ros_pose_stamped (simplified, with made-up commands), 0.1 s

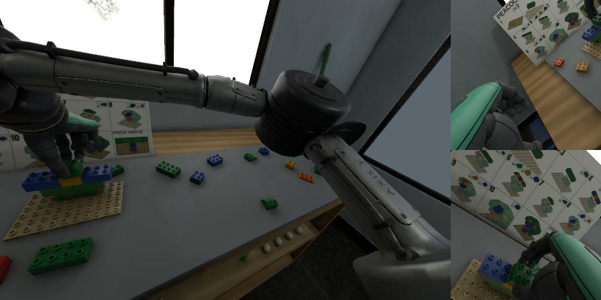R 594 93 103, 2 4 -100, 100 -6 1, 26, tips 15 24 124, 23 64 126, 6 65 125, -10 43 56, -22 42 51. L 400 419 218, -1 0 -100, -100 9 1, 53, tips 15 -13 125, 21 -81 125, 4 -81 126, -12 -82 122, -27 -84 109. Base. Head -28 12. Camera 259 -44 342, 71 -47 -52, -44 -88 18
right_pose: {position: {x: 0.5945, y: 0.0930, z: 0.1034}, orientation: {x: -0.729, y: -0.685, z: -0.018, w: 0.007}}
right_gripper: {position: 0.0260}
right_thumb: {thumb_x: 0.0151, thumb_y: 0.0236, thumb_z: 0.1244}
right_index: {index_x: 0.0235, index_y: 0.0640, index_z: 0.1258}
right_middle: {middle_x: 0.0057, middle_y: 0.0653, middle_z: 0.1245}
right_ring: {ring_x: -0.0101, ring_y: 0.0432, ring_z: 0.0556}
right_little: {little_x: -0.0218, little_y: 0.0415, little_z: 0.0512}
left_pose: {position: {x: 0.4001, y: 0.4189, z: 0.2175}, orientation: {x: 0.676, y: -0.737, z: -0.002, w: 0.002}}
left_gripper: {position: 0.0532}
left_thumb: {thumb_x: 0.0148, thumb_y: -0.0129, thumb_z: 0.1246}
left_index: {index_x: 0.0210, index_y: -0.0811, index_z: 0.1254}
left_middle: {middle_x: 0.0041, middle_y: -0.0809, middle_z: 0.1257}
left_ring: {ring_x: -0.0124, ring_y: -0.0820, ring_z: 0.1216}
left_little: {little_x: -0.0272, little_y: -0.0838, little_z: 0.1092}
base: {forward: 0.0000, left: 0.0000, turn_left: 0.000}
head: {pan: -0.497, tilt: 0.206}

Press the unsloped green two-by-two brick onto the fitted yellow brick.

right_pose: {position: {x: 0.5951, y: 0.0921, z: 0.0944}, orientation: {x: -0.729, y: -0.685, z: -0.012, w: 0.010}}
right_gripper: {position: 0.0114}
right_thumb: {thumb_x: 0.0187, thumb_y: 0.0490, thumb_z: 0.1172}
right_index: {index_x: 0.0216, index_y: 0.0486, index_z: 0.1207}
right_middle: {middle_x: 0.0058, middle_y: 0.0560, middle_z: 0.1206}
right_ring: {ring_x: -0.0102, ring_y: 0.0435, ring_z: 0.0553}
right_little: {little_x: -0.0213, little_y: 0.0411, little_z: 0.0516}
left_pose: {position: {x: 0.4006, y: 0.4189, z: 0.2171}, orientation: {x: 0.676, y: -0.737, z: -0.003, w: 0.002}}
left_gripper: {position: 0.0533}
left_thumb: {thumb_x: 0.0149, thumb_y: -0.0126, thumb_z: 0.1247}
left_index: {index_x: 0.0209, index_y: -0.0815, index_z: 0.1260}
left_middle: {middle_x: 0.0041, middle_y: -0.0809, middle_z: 0.1258}
left_ring: {ring_x: -0.0124, ring_y: -0.0823, ring_z: 0.1216}
base: {forward: 0.0000, left: -0.0001, turn_left: 0.000}
